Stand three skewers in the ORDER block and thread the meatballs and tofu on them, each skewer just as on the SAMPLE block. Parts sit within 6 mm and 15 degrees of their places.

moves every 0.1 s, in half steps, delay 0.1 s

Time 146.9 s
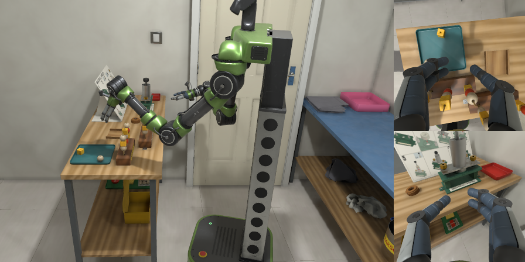C525 R470695803412534532534500594032t500474646i512524647m488524647e551693721 L388678664458590509516498599039t500529645i512472647m488472646e478673616

L403594450502514512500
L408602453502514512500
L412604456502512512500
L417600459500510512500
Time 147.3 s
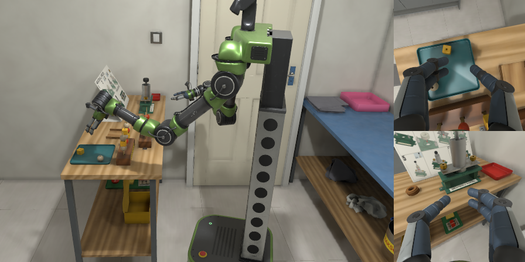C525 R470695803412534532534500594032t500474646i512524647m488524647e551693721 L369695656452587514525499597039t500529645i512472647m488472646e472669609

L427592462500510510500
L444572471501508508500
L459552477501506506500
L478530486
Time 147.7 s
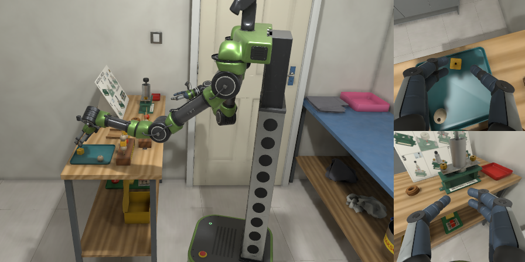C525 R470695803412534532534500594032t500474646i512524647m488524647e551693721 L359708651449585516529500596039t500529645i512472647m488472646e467664607

hold
hold
hold
hold
hold
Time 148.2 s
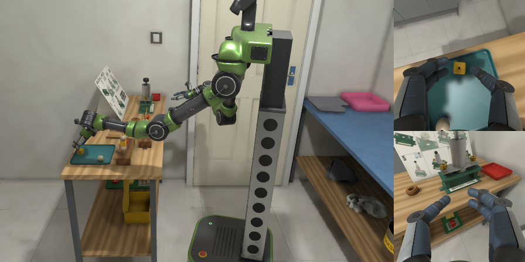C525 R470695803412534532534500594032t500474646i512524647m488524647e551693721 L356710650448584516530500595039t500529645i512472647m488472646e465662607

hold
L502508500
L502518500
L502530500
L502534500
L502532498500500502500
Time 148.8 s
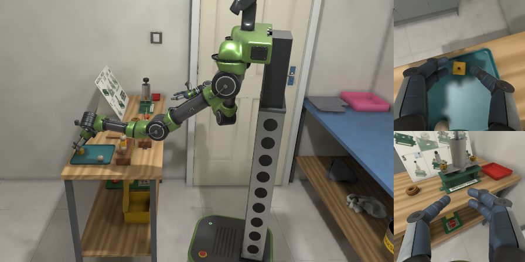C525 R470695803412534532534500594032t500474646i512524647m488524647e551693721 L356713650448584516530500595039t500529645i512472647m488472646e465662607

L502526498
L504518499
hold
L502502498
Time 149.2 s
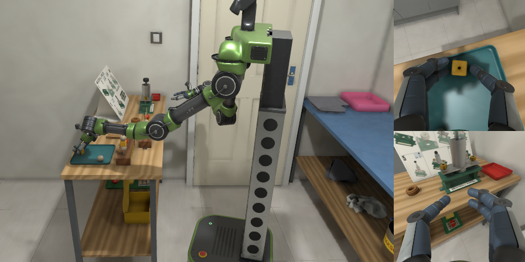C525 R470695803412534532534500594032t500474646i512524647m488524647e551693721 L356718650448584516530500595039t500529645i512472647m488472646e465662607

hold
hold
hold
Lt500495500i500505500m500505500
hold
